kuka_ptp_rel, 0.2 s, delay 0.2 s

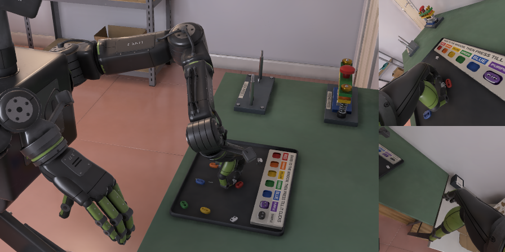R joints 114 72 -74 128 -92 95 -125, 384 -274 211, 0 0 -100, 100 0 0, 96, tips 15 -12 123, 21 106 124, 4 106 125, -13 107 122, -28 104 102. L joints 104 20 -114 93 80 -102 145, 505 165 3, 1 3 -100, -24 -97 -3, 5, tips 18 -32 107, 18 -60 109, 7 -45 62, -10 -43 56, -22 -41 51. Torso joints 247. Base. Camera 745 -843 789, -28 81 -52, 94 33 0

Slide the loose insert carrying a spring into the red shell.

L: PTP_REL {A1 -0.04, A2 -0.12, A3 0.03, A4 -0.23, A5 -0.01, A6 0.01, A7 -0.11}
L: GRIP(0.0)
